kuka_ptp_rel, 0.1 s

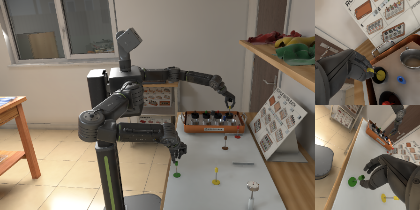R joints 94 128 -111 130 109 -57 -63, 239 -392 102, 0 0 -100, 59 80 0, 26, tips 12 20 105, 20 59 105, 5 59 105, -8 34 55, -18 33 50. L joints 84 18 -92 57 63 -54 42, 710 96 123, 1 1 -100, -99 11 0, 7, tips 12 -29 105, 20 -49 105, 5 -48 106, -8 -36 49, -18 -35 44. Torso joints 747. Base. Camera 61 -1298 709, 11 93 -35, 99 -14 -6

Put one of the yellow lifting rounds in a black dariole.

R: PTP_REL {A1 -0.04, A2 -0.09, A3 -0.57, A4 -0.10, A5 -0.20, A6 0.47, A7 -0.23}
R: GRIP(16.8)
R: SET_thumb({thumb_x 0.0, thumb_y 1.2, thumb_z 0.0})
R: SET_index({index_x 0.0, index_y -1.8, index_z 0.0})
R: SET_middle({middle_x 0.0, middle_y -1.0, middle_z 0.0})
L: PTP_REL {A1 -0.45, A2 -0.26, A3 -0.30, A4 -0.53, A5 -0.13, A6 0.65, A7 0.07}
L: GRIP(0.0)
L: SET_thumb({thumb_x -0.3, thumb_y 3.5, thumb_z 1.4})
L: SET_index({index_x 0.8, index_y -2.0, index_z 0.6})
L: SET_middle({middle_x 0.1, middle_y -1.5, middle_z 0.9})
